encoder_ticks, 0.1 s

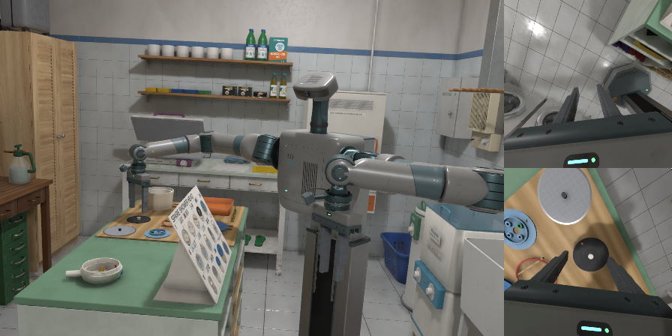R joints 109 97 -117 85 -91 82 -17, 373 -769 71, 0 1 -100, 8 -100 -1, 96. L joints 108 75 -100 128 -82 93 -136, 437 392 201, 0 0 -100, -17 -99 0, 44. Torso joints 734. Base. Camera 1272 1002 640, -66 -73 -18, -75 66 5
3290,3155,722,3010,1010,2982,1859,96,3273,2897,915,3509,1117,3106,497,44,734,0,0,2048

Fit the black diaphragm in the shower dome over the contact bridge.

3290,3161,712,2994,1007,2972,1853,96,3271,2897,914,3509,1116,3105,496,44,735,0,0,2048
